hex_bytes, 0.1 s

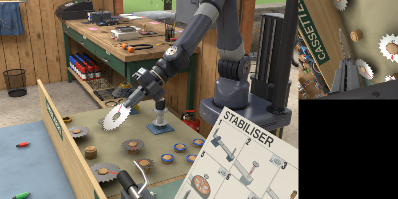R -71 418 991, -72 60 -35, 56 80 23, 2. Base. Camera 1457, 0 37 93, 100 1 0

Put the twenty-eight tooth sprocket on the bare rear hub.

82283076283289D889FF0800800800
